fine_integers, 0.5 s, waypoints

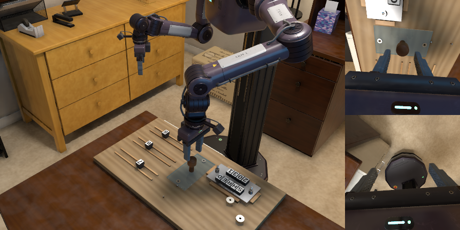R 417 -146 892, 0 0 -100, -34 -94 0, 110. L 415 459 875, 0 0 -100, 90 45 0, 50. Base. Camera 778 1218 1656, -28 -75 -60, -94 35 1
41695,-14605,89225,30940,-5436,30,11000,41495,45861,87499,16516,26676,22,4988,0,0,0

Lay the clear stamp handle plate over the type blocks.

41764,-14626,89190,30959,-5376,7,11000,41566,45813,86374,16619,26705,-16,5288,8,-46,-5
